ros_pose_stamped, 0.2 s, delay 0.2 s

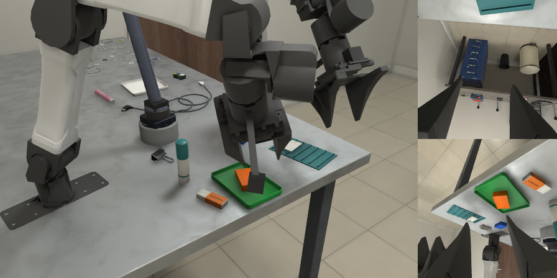R 372 -53 119, -26 50 -83, -65 -72 -24, 55. L 398 174 124, 60 -23 -77, 35 94 -1, 72. Camera 684 -465 440, -64 60 -48, 69 72 -2
right_pose: {position: {x: 0.3717, y: -0.0529, z: 0.1191}, orientation: {x: -0.903, y: 0.311, z: 0.213, w: 0.205}}
right_gripper: {position: 0.0546}
left_pose: {position: {x: 0.3980, y: 0.1738, z: 0.1239}, orientation: {x: 0.165, y: 0.925, z: -0.063, w: 0.336}}
left_gripper: {position: 0.0717}

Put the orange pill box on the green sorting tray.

finished: true
